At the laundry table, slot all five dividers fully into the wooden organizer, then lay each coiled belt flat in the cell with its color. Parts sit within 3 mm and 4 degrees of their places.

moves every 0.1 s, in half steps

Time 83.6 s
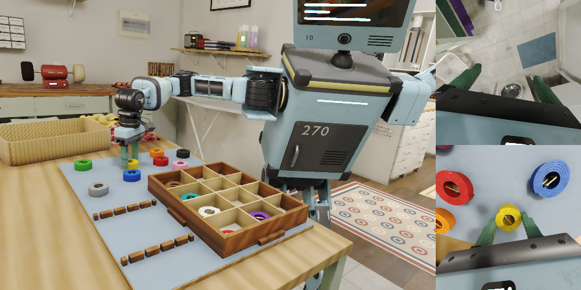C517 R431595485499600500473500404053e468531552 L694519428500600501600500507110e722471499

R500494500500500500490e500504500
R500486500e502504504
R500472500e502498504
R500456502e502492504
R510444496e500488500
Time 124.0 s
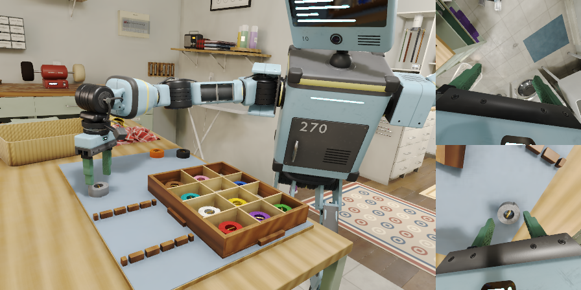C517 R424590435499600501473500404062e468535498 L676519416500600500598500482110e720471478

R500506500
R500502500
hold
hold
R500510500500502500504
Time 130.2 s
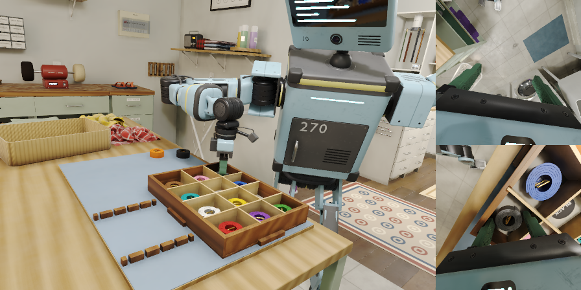C517 R509594466500600500498500400062e461535526 L676519416500600501598500482110e720471478

R500482500
R500466500
R500448500
R489442513
R467446531
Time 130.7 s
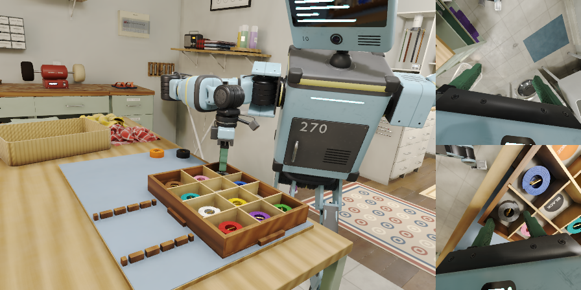C517 R509585466500600500498500400062e461532527 L676519416500600501598500482110e720471478

R444460553500504500500
R425482571500506498500
R418498586502506498500e524476639
R420500592502506500500e538478638
R428500595500508500500e552478636
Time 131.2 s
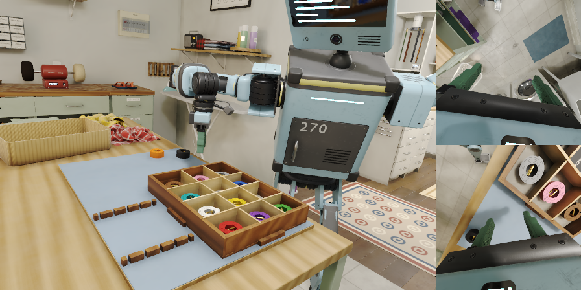C517 R489578487500600500493500400062e466525560 L676519416500600501598500482110e720472478

R436500603500508502500
R445502609500506502500
R455504612502506500500e585486608
R465518604502506500500e582498590
R474542581500506500500
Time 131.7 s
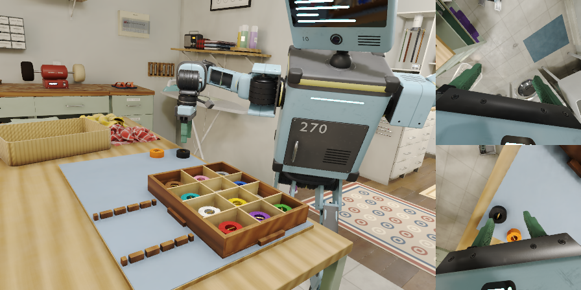C517 R475580516500600500487500401062e487521592 L676519416500600501598500482110e720471478

R484550551
R493542522
R496528504
R498514500
R500506500
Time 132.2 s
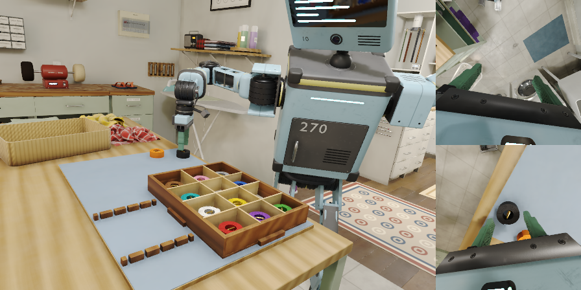C517 R472589523500600500486500401062e492520596 L676519416500600501598500482110e720471478

hold
hold
hold
R500510500500500500504
R500520500
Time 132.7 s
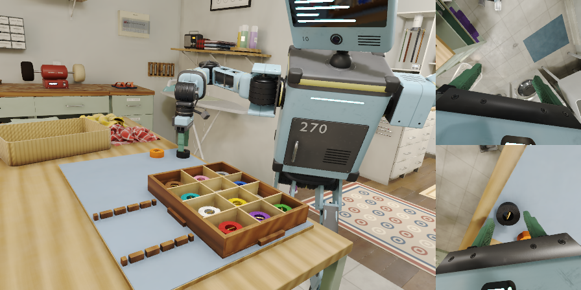C517 R472591523499600500486500401062e492521596 L676519416500600500598500482110e720471478

R500524500
R500524500e496510498
hold
R500504500
hold
hold
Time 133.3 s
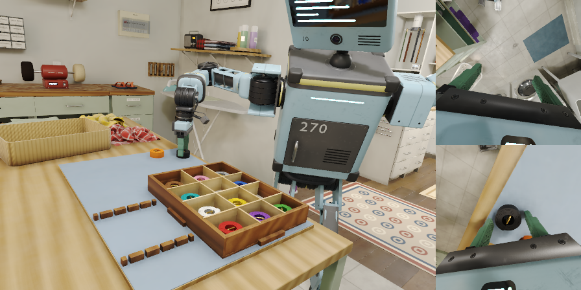C517 R472595523500600500486500401066e491522595 L676519416500600500598500482110e720471478

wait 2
R500500500500500500460
R500500500500500500460
R500500500500500500460
R500500500500500500490
R500494500500500500490
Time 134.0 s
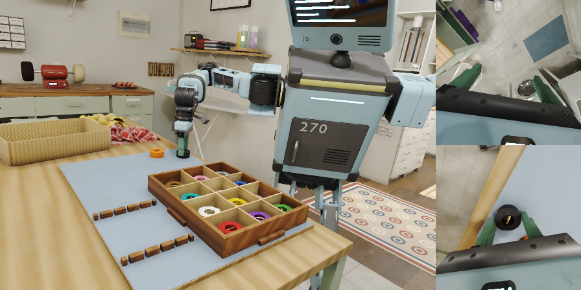C517 R472595523500600500486500401053e491522595 L676519416500600501598500482110e720471478

R500486500500500500490
R500472500
R502456500
R506442492e502494500
R511434473500502500500e485498489
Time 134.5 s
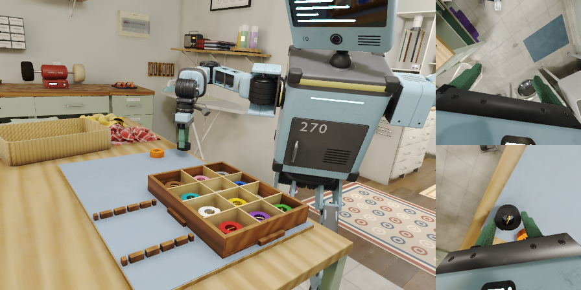C517 R473585522499600500486500401053e492520596 L676519416500600501598500482110e720471478

R521444443e456498460
R534468408500504500500e425502425
R543488384502506500500e403510392
R547496376500506500500e406516370
R549500376500504500500e418522362
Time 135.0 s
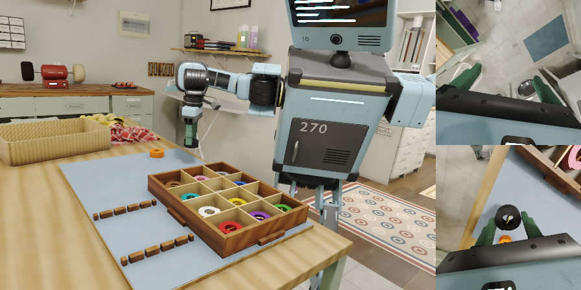C517 R483577497500600501481501402053e472522573 L676519416501600500598500482110e720471478

R549498378498504500500e435530353
R548498374498506500500
R549500376500506500500
R549500376500504500500
R549498376498504500500
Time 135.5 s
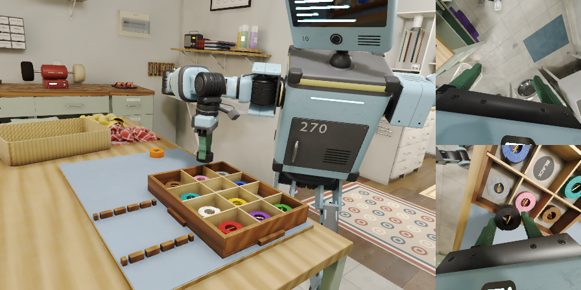C517 R495577466500600501477501403053e461530530 L676519416501600500598500482110e720471478

R549500382498506500500
R545504390
R534512414498502500500
R520520449498502500500
R507520480
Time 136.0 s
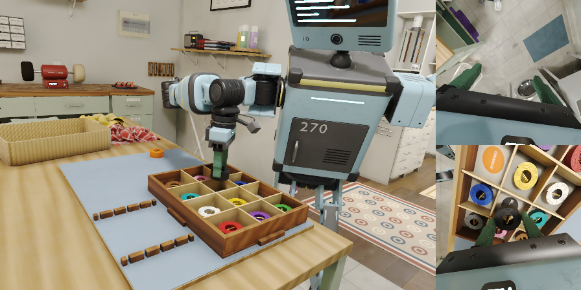C517 R506580437500600500473500404053e466536502 L676519416501600501598500482110e720471478

R502512496
R500506500
hold
hold
hold
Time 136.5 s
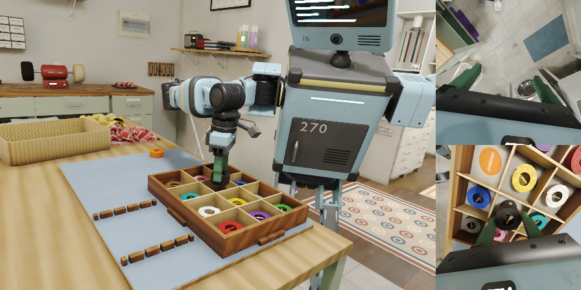C517 R507582436500600500473500404053e467537501 L676519416500600500598500482110e720471478

hold
R498510500
R498524500
R500542500
R500552500e498510506
